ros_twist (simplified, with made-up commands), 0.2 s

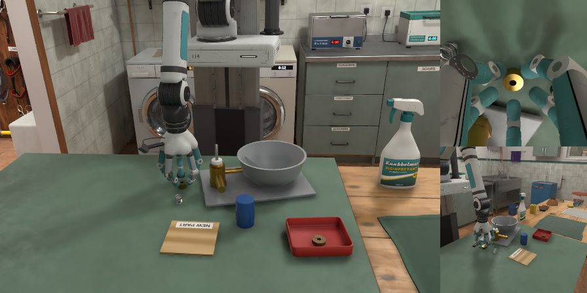R 527 -9 32, 0 0 -100, -97 25 1, 39, tips 0 -27 146, 26 -9 146, 16 22 146, -16 23 146, -26 -8 146. Base. Camera 1451 334 568, -89 -22 -41, -22 98 -4

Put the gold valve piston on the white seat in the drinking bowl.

twist: {linear: {x: 0.001, y: 0.001, z: -0.060}, angular: {x: -0.03, y: -0.03, z: 0.00}}
gripper: {position: 0.039}
thumb: {thumb_x: 0.000, thumb_y: 0.000, thumb_z: 0.000}
index: {index_x: 0.000, index_y: 0.000, index_z: 0.000}
middle: {middle_x: 0.000, middle_y: 0.000, middle_z: 0.000}
ring: {ring_x: 0.000, ring_y: 0.000, ring_z: 0.000}
little: {little_x: 0.000, little_y: 0.000, little_z: 0.000}
cmd_vel: {linear: {x: 0.000, y: 0.000}, angular: {z: 0.00}}
